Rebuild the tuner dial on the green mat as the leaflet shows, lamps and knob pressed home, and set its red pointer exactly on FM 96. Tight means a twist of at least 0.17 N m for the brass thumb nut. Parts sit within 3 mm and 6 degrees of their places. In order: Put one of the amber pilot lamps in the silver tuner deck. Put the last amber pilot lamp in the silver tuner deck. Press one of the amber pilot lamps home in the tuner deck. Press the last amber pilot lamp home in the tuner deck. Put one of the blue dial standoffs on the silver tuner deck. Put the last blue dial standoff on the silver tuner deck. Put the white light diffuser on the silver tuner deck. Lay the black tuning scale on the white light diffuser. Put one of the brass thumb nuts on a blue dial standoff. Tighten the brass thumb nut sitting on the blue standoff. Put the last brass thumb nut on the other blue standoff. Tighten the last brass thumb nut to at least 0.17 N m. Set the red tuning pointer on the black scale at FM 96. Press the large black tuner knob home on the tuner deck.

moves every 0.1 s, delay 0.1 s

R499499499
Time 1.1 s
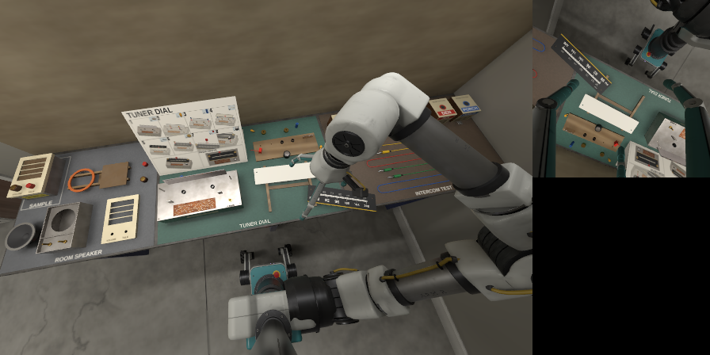C569 R537632291500600500401500487175t500404700i583548700m417548700e611582246 E493569

R499497498e501499498
R499494497e498491490
R499488497501500500500e495481482
R499482496e493472476
R499476496e491465475
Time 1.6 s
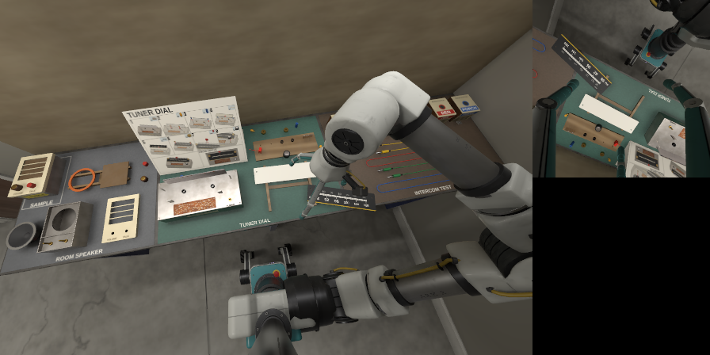C569 R537632292500600500401500487175t500404700i583548700m417548700e609579243 E493569

R499471497e489460475
R499466497e488458475
R499464498501500500500e487458477
R499466499e489461481
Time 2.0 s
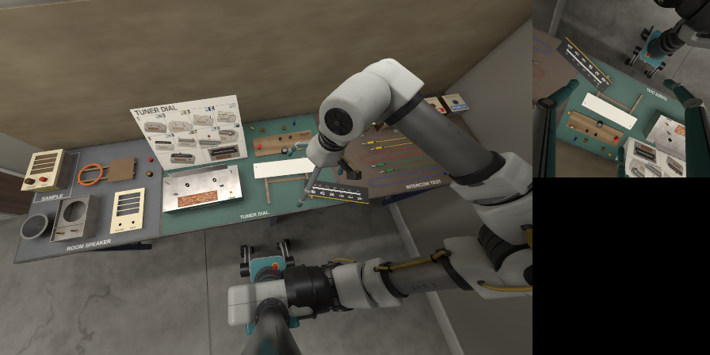C569 R536632302500600500401500487175t500404700i583548700m417548700e605577247 E493569

R499469499e492465486
R499471500e495468491
R499471500e497470495
R499470499e499472498
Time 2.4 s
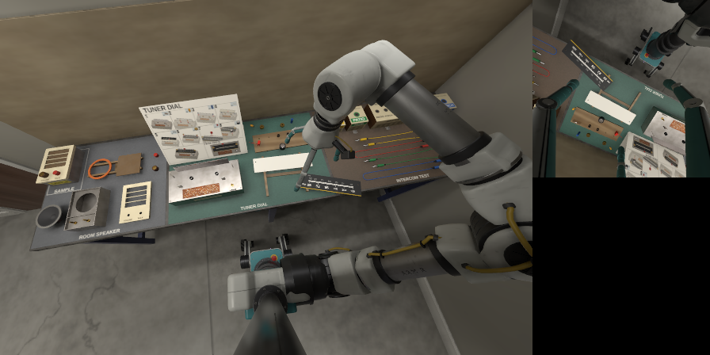C569 R534632315500600501401500487175t500404700i583548700m417548700e599574254 E493569

R499471499e500473500
R499470499e501474501
R499471499e502474501
R499471499e502474502
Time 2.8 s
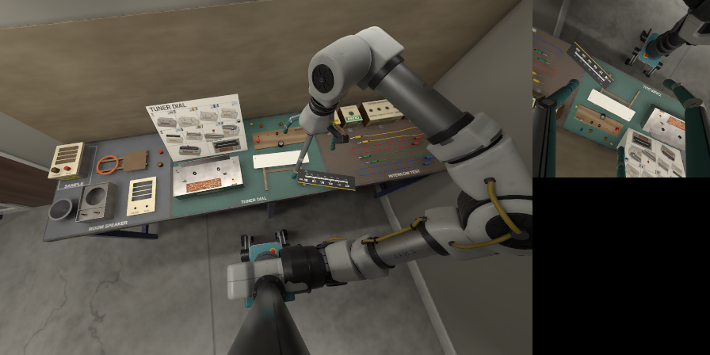C569 R533633325500600501401500487175t500404700i583548700m417548700e597574264 E493569

R499470500e501474502
R499471500e501475502
R499472500e501476502
R498473499500500500500e502476502
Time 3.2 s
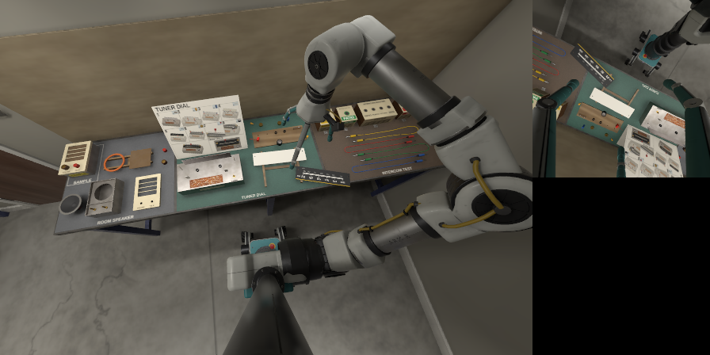C569 R532633333500600501401500487175t500404700i583548700m417548700e596575272 E493569

R498472499e502476503
R499473499e502475503
R499472500e502475502
R499472500e502475502
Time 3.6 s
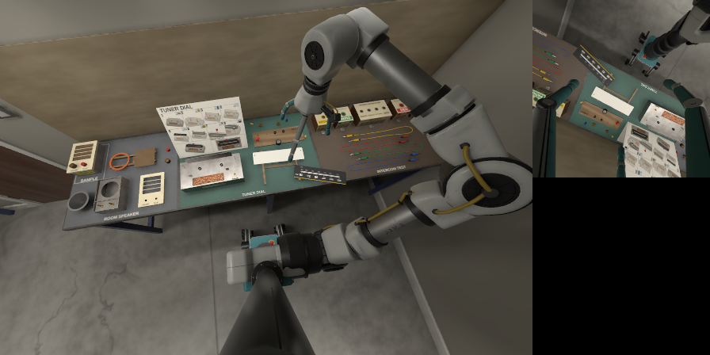C569 R531633339500600501401500487175t500404700i583548700m417548700e595576278 E493569

R499472500e502475502
R498472499e502475502
R498472499e502475502
R499473499e502475502
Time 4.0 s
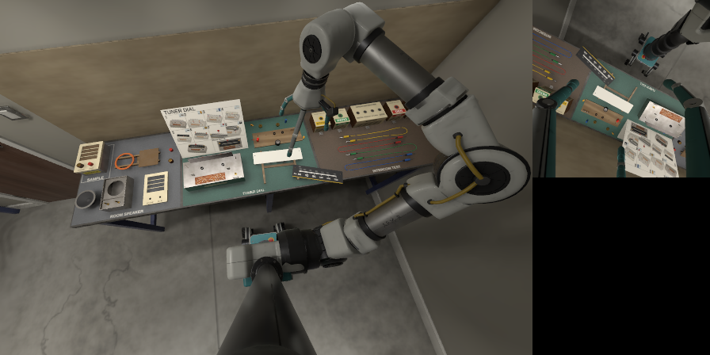C569 R530633343500600501401500487175t500404700i583548700m417548700e594576282 E493569

R499472499499500500500e502475502
R499473499e502475502
R499476499e503475502
R498481499e504478502
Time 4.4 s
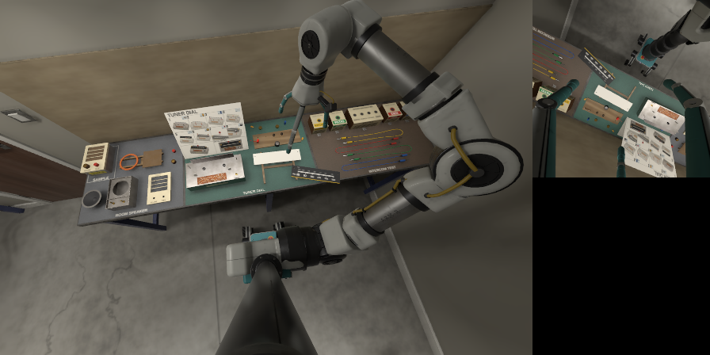C569 R530634346500600500401500487175t500404700i583548700m417548700e594576286 E493569

R499487499e504485502
R499492499e503493501
Re503498501
hold
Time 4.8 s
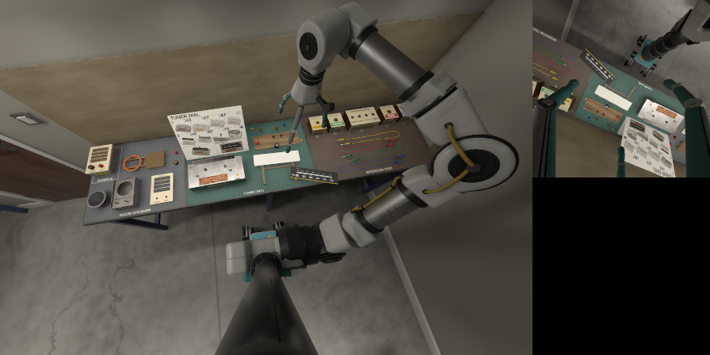C569 R530636348500600500401500487175t500404700i583548700m417548700e594578287 E493569

hold
hold
hold
B500500503
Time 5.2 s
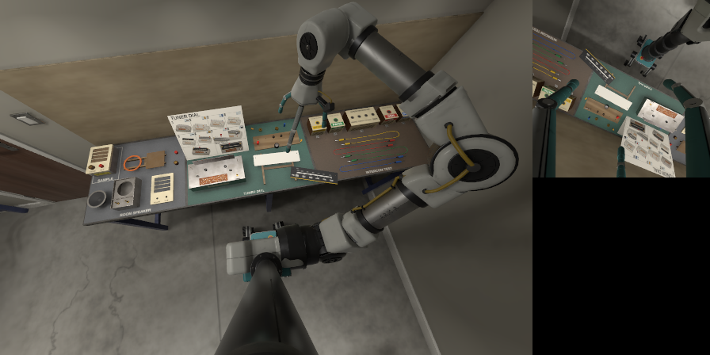C569 R530636348500600500401500487175t500404700i583548700m417548700e594578287 E493569

B500499512
B499498524
B499497537
B499496547
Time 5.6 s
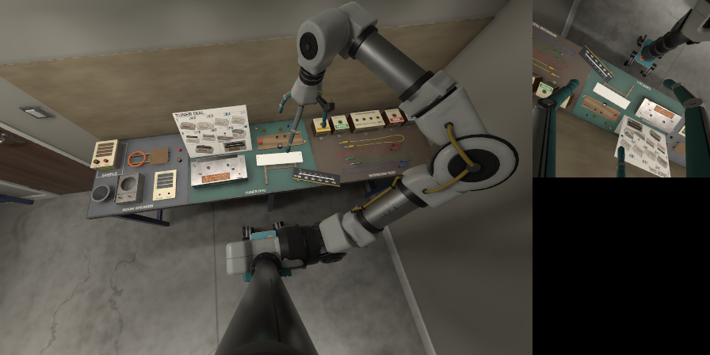C569 R530636348500600500401500487175t500404700i583548700m417548700e594578288 E493569

B499495557
B498495565
B498494571
B498494575
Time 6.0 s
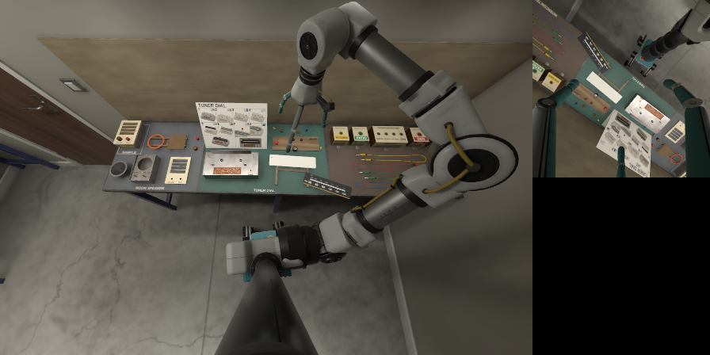C569 R530636348500600500401500487175t500404700i583548700m417548700e594578287 E493569

B498494578
B498494578
B499493576
B499494573
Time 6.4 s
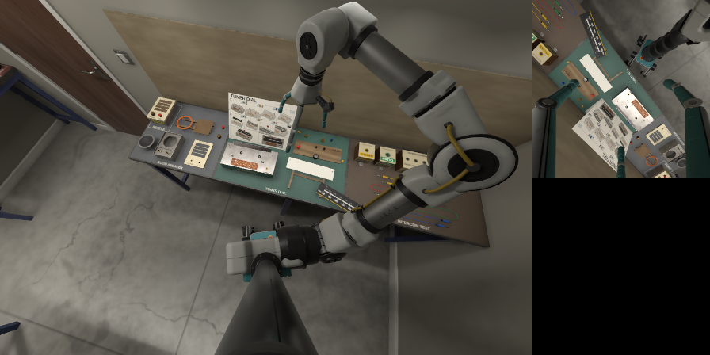C569 R530636348500600500401500487175t500404700i583548700m417548700e594578287 E493569

B498495567
B498495559
B499496550
B499497541
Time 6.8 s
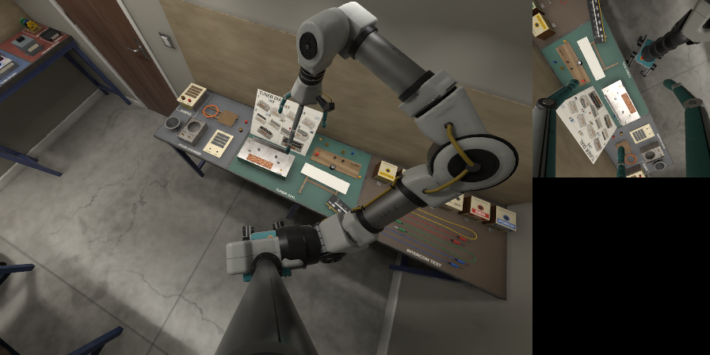C569 R530636348500600500401500487175t500404700i583548700m417548700e594578285 E493569

B499498529
B499498517
hold
hold
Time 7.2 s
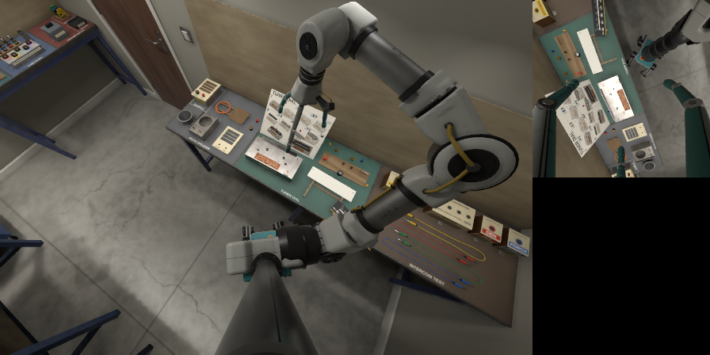C569 R530636347500600500401500487175t500404700i583548700m417548700e594578287 E493569

hold
hold
hold
E494499
E473494
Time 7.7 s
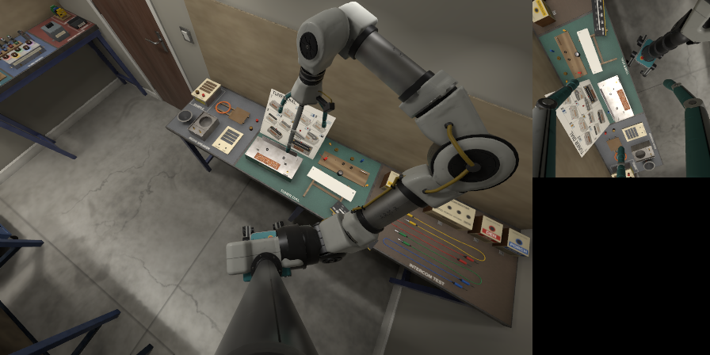C569 R529636348500600500401500487175t500404700i583548700m417548700e594578288 E493569

E443486
E416480
E405477
E418480
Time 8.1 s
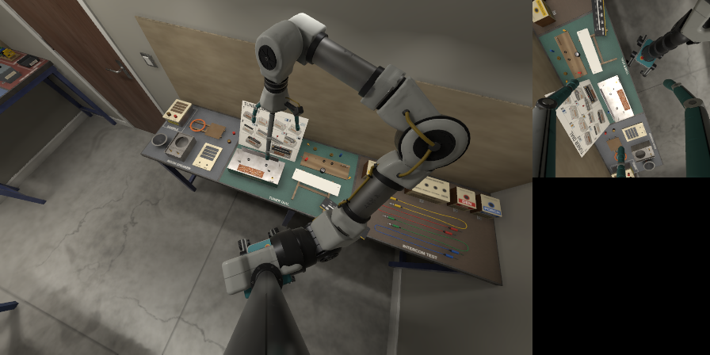C565 R496637350500600500409500459175t500404700i583548700m417548700e575579310 E476565

E447487
hold
hold
hold
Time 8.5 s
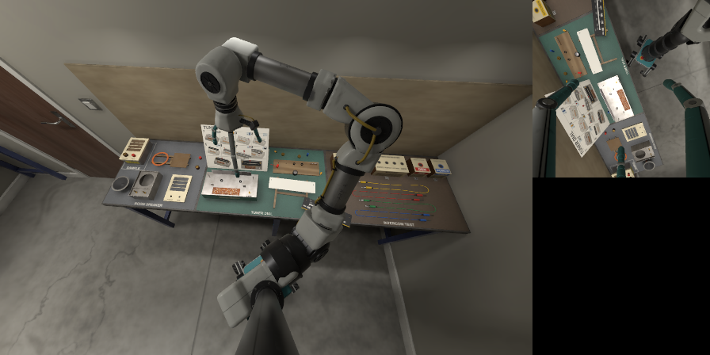C562 R475637346500600500418500443175t500404700i583548700m417548700e560580322 E465562

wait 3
Rt500502501i499500500m501500500
Rt500531511i489495505m510494505
Rt500580514i458480514m540476514
Rt500620500i431466514m566461514
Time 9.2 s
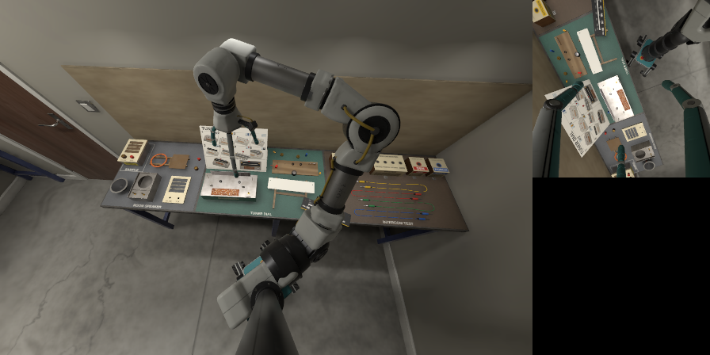C562 R475637346500600500418500443137t500439711i570542706m429541706e560580322 E465562

Rt500635465i431466507m566461507
Rt500590463i459480501m540476501
Rt500542475i486494499m513492499
Rt500507495i496498500m503498500
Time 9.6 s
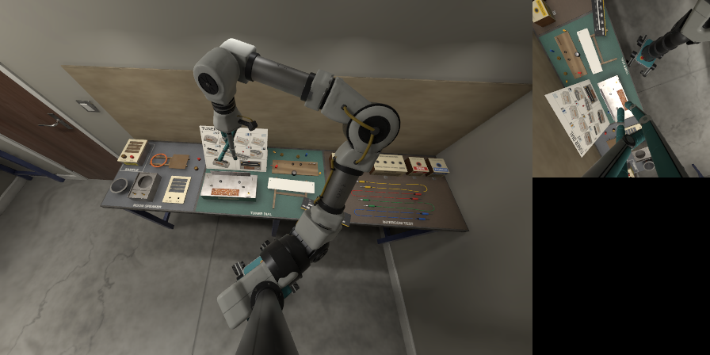C562 R475637346500600500418500443050t500572678i505511714m491504714e560580322 E465562

Rt500491506i495496495m505497495
Rt500467517i499495477m502499477
Rt500442520i502495451m501501452
Rt500445514i511500440m492508441
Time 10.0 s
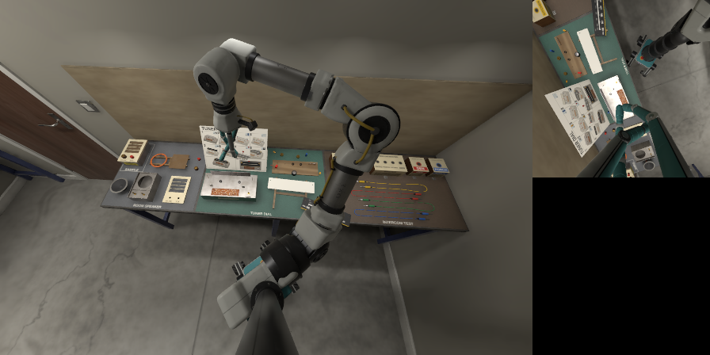C562 R475637346500600500418500443020t500540695i501506691m498497689e560580322 E465562

Ri512502456m488511457
Rm492509477
Rt500489501i504503494m497504493
Rt500493500i502501498m499501499
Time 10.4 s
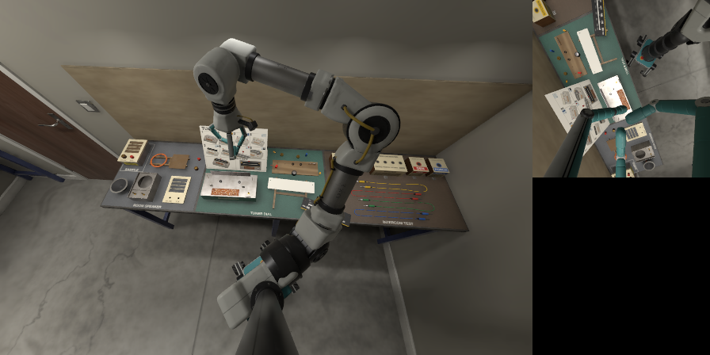C562 R475637346500600500418500443011t500505700i513508647m486507646e560580322 E465562

Rt500487499m510495506
Rt500487500m509495506
Rm509495506
Rm510494505
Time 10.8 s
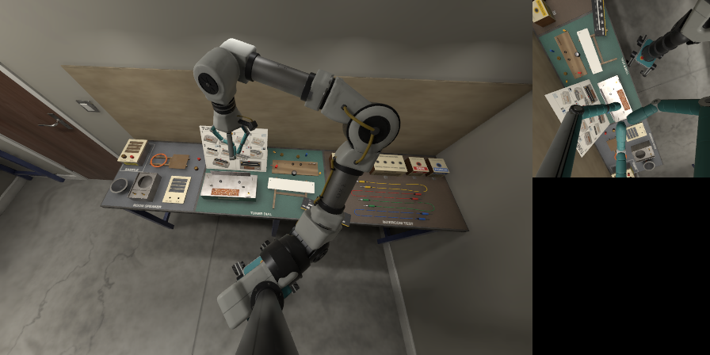C562 R475637346500600500418500443009t500490699i514508646m495503652e560580322 E465562

Rm510494505
Rm510494504
Rm510494504
Rm511494503
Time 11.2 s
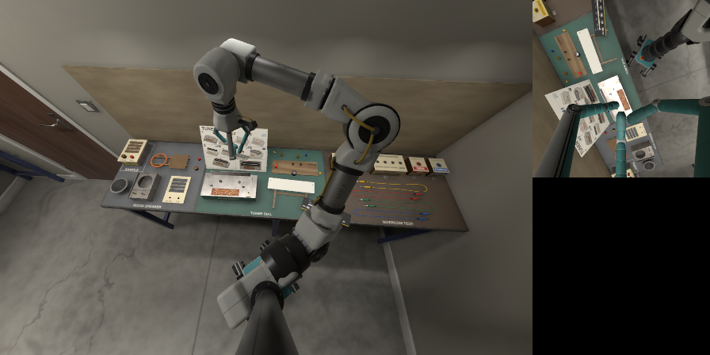C562 R475637346500600500418500443010t500489699i514508646m506497658e560580322 E465562

Rm510494503
Rm505497505
Rm501500507
Rm498502509
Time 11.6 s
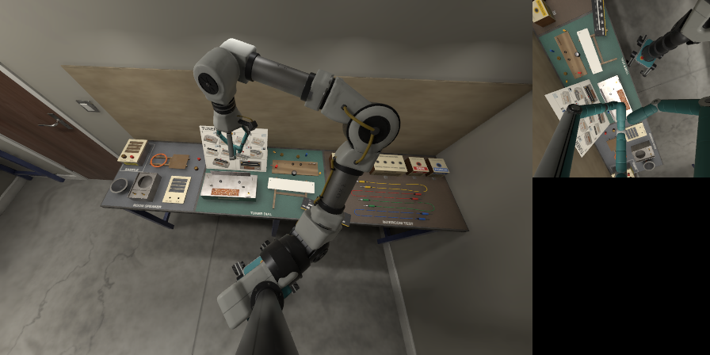C562 R475637346500600500418500443018t500489699i514508646m515491665e560580322 E465562

Rm496502509
Rm495502509
Rm495503509
Rm495503509
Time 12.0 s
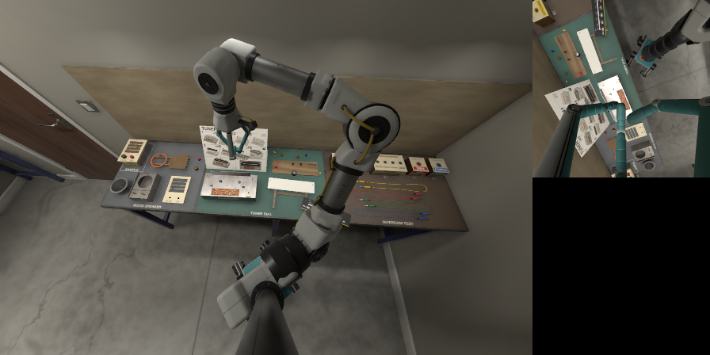C562 R475637346500600500418500443014t500489699i514508646m510494677e560580322 E465562

Rm495503508
R500498497m494503508
R499498496m493504508
Rm493504508
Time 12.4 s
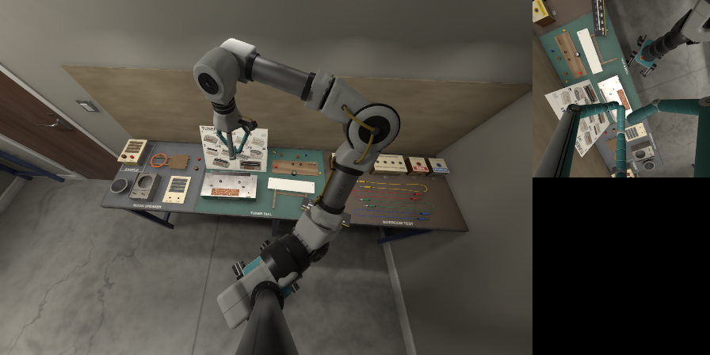C562 R475637345500600500418500443008t500489699i514508646m502498688e560580322 E465562

Rm493504507
Rm493504507
Rm493504506
Rm495503504
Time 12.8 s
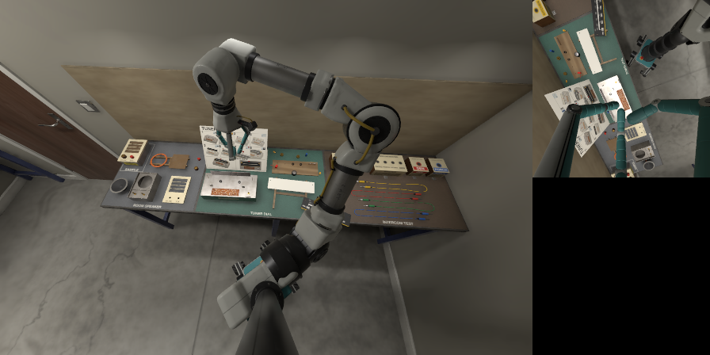C562 R475637345500600500418500443011t500489699i514508646m493504698e560580321 E465562

hold
hold
R502498501
R506497506501500501500
R511496512502500502500e513502497
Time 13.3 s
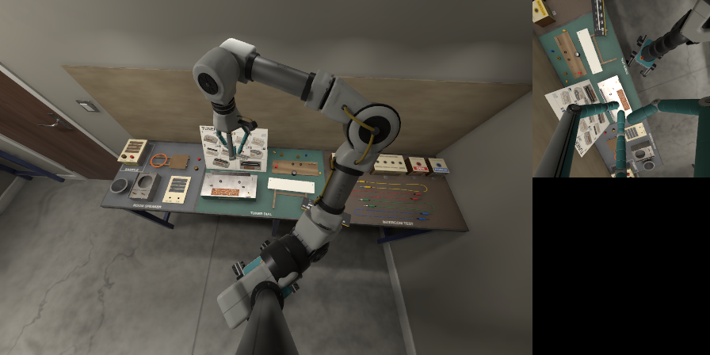C562 R476637346500600500418500443013t500489699i514508646m491505699e560580322 E465562

R518494519503500503500e518502494
R525493526504500503500e522502491
R533492532505500504500e527504490
R541491538505499504500e532506488
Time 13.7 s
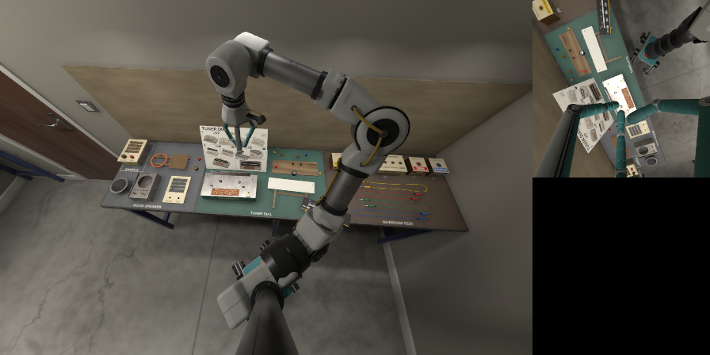C562 R482635354496600503418499442013t500489699i514508646m491505699e566580319 E465562

R550491543506499505500e537508486
R559492547507498505500e540510484
R567495549507498506500e544513483
R576499549507498505500e546517482
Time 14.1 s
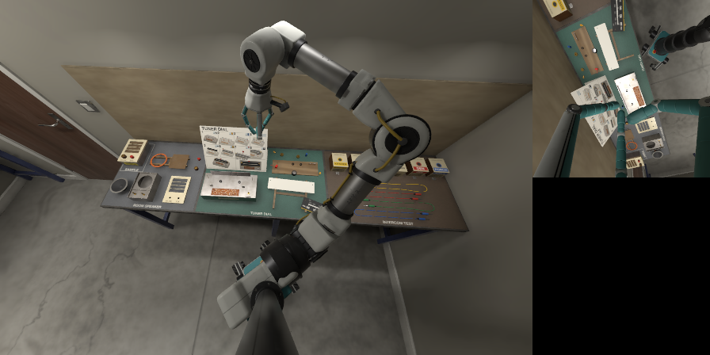C562 R499633370490599509419497441013t500489699i514508646m491505699e578583314 E465562

R584504548508497505500e548521481
R591510546508496505500e549526481
R596517543507495504500e550530481
R599526539507494504500e549534483
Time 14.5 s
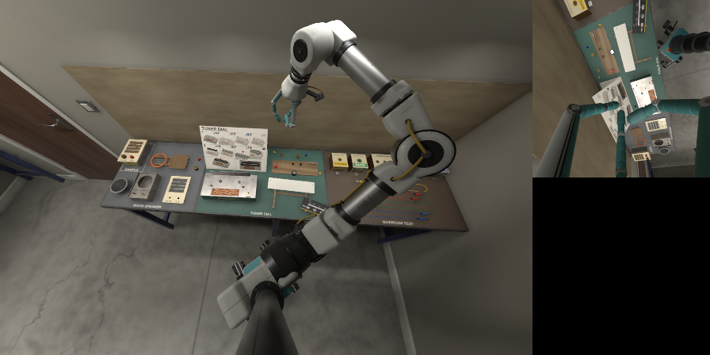C562 R526635386483597516422496437013t500489699i514508646m491505699e593590308 E465562

R599536535506493503500e547538485
R597546530505491502500e545542487
R593556524504490501500e541545489
R586565519504488501500e538547492
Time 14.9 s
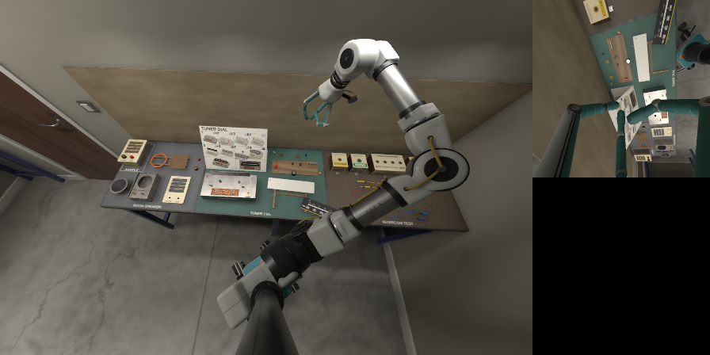C562 R556649397477595520428497431013t500489699i514508646m491505699e607602303 E465562

R578573514503487500500e534549494
R569579510502485499500e530550498
R559583507502484499500
R548585504501482499500
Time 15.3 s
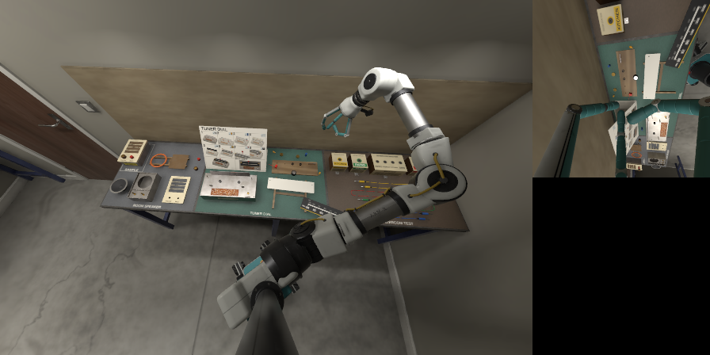C562 R579673402473594518440498420013t500489699i514508646m491505699e617618301 E465562

R538585501501481498500e517547508
R529583499500481498500e513545510
R521579498501481498500e510543512
R515574496500481498500e506539514
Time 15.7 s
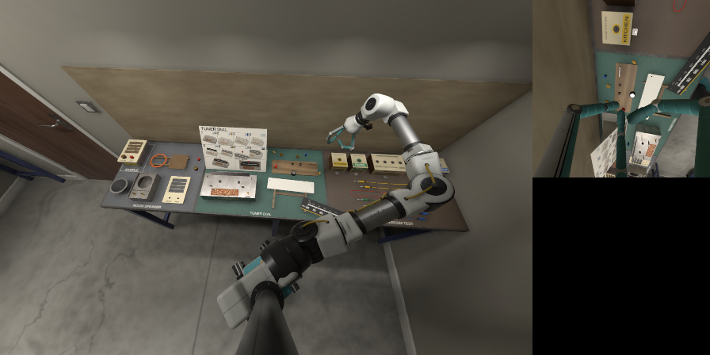C562 R590700402470594513458499409013t500489699i514508646m491505699e622631302 E465562

R509568496500481497500e504537513
R505561495500482497500e502533513
R502553495501483498500e500527515
R500545495501485498500e499522513
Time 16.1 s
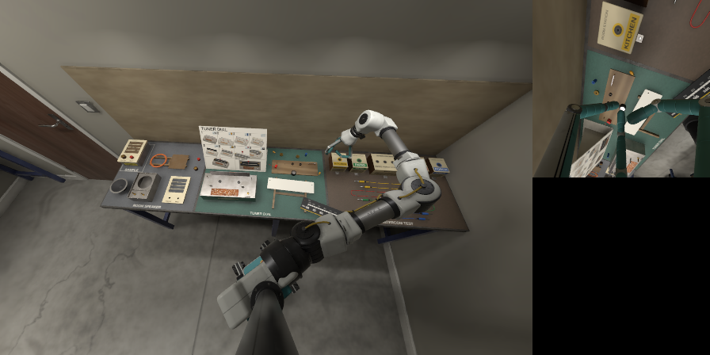C562 R592718401470595508474500403013t500489699i514508646m491505699e623639305 E465562

R498537496500487498500e498520512
R498529496500490498500e498517511
R498521497500492499500e498514509
R499513497
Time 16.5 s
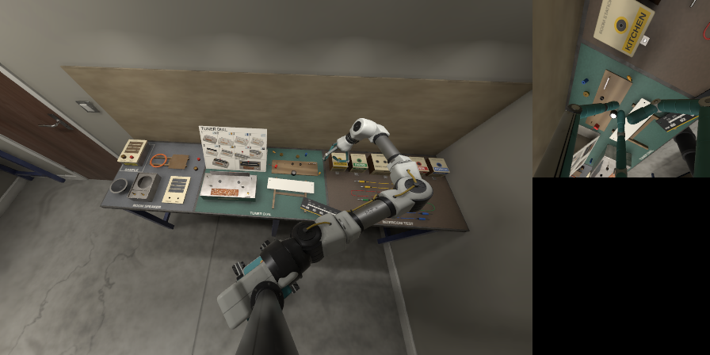C562 R592731399471596503489500401013t500489699i514508646m491505699e623646308 E465562

R499506498
hold
R499500499500499500500
hold
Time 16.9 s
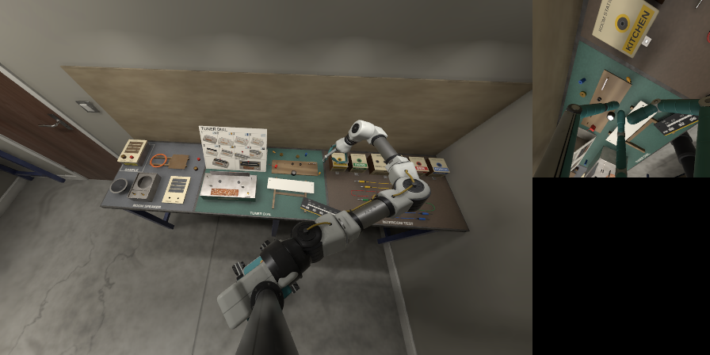C562 R592733399471596503492501400013t500489699i514508646m491505699e623647308 E465562

hold
R499498498
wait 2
R499498499
hold
R498498499
hold
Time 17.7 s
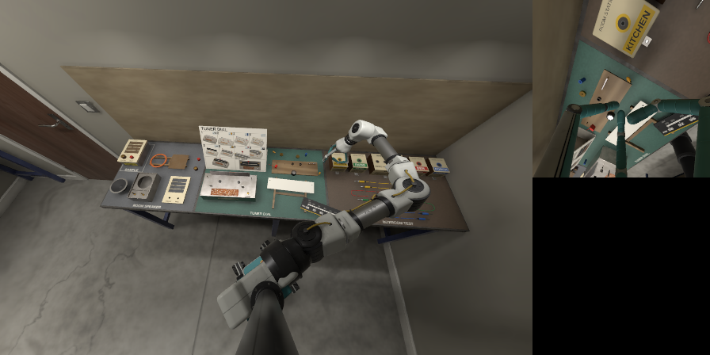C562 R592733399471596503492500400013t500489699i514508646m491505699e623647308 E465562

hold
hold
R499504499
R500511499
R500526499
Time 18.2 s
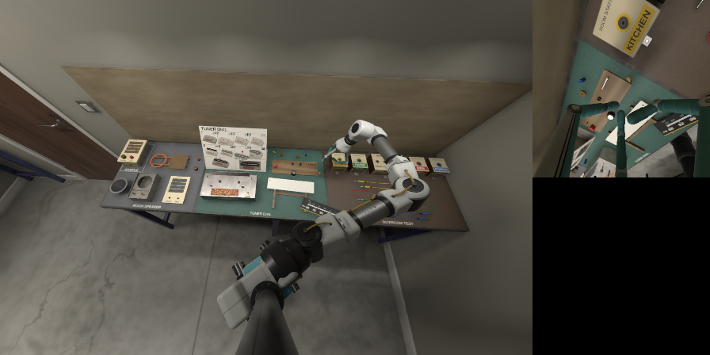C562 R592734399471596503492500400013t500489699i514508646m491505699e623647309 E465562

R500541498
R499555499
R499562499
R499558499
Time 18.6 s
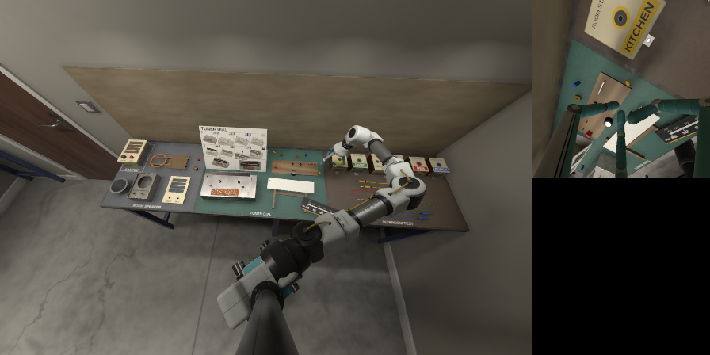C562 R592747399471596502492500400013t500489699i514508646m491505699e622650312 E465562

R500549498
R500534498
R500522498
R499512499
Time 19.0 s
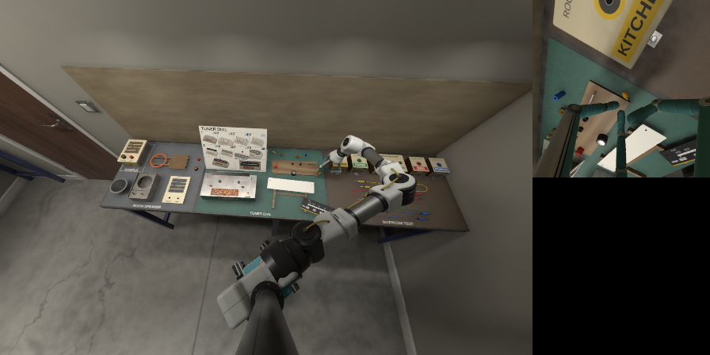C562 R592762399470596502492500400013t500489699i514508646m491505699e620653316 E465562

R499507498
hold
hold
R499499498
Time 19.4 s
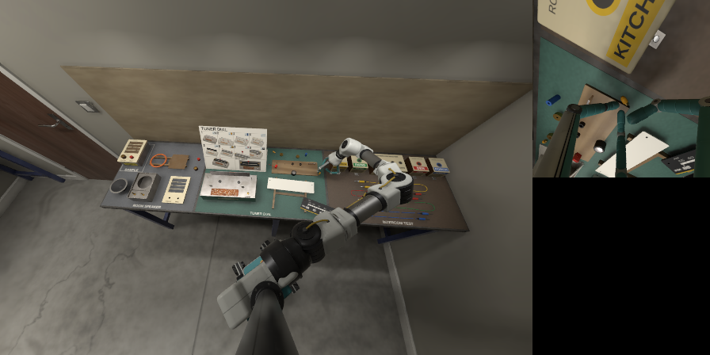C562 R592765399471596503492500400013t500489699i514508646m491505699e620653317 E465562

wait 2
R499502499
R498506499
R498510499501500499500
R498511498
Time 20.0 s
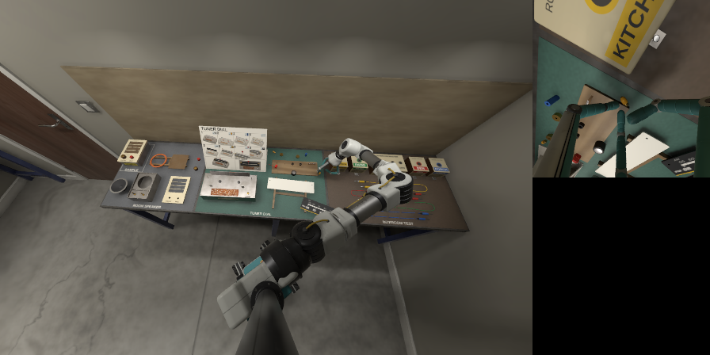C562 R592767399471596503492500400013t500489699i514508646m491505699e619654318 E465562

R499509498
R500506497
R504503496
R507502493
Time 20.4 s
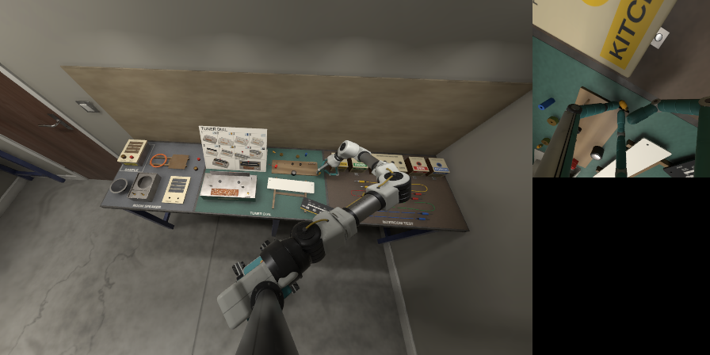C562 R592770399471596503492501400013t500489699i514508646m490505699e619654318 E465562

R510501492
R510501491m504503500
R509501492m507505500
R506498494m502501500
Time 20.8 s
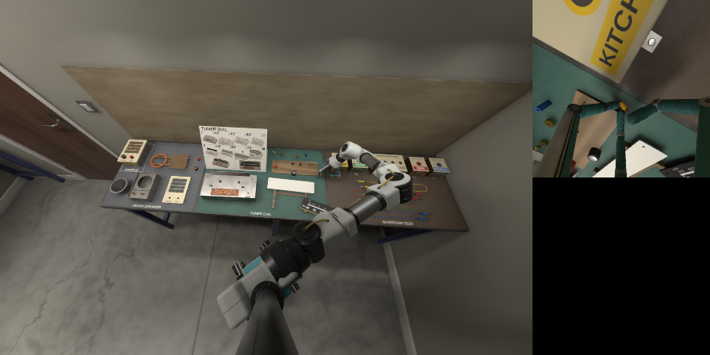C562 R595771397471596503492501400013t500489699i514508646m491506699e620653317 E465562

R503494496m499499500
R500490498e501503499
R497485500m498499500
R496483501m499499500
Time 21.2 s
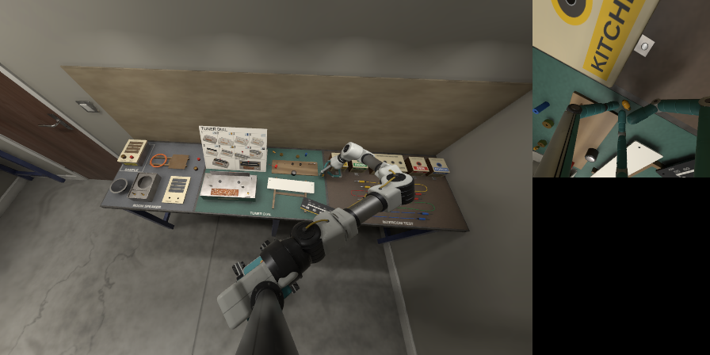C562 R596769397471596504492501400013t500489699i514508646m491506700e620653315 E465562

R496485500
hold
R498494499
hold
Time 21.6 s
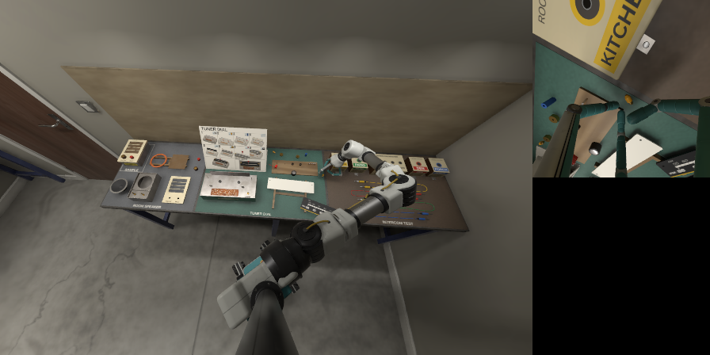C562 R595766397472596504492501400013t500489699i514508646m490505700e621653314 E465562

hold
hold
Rt500494500m494503500
hold
R499498499t500495500m495503500
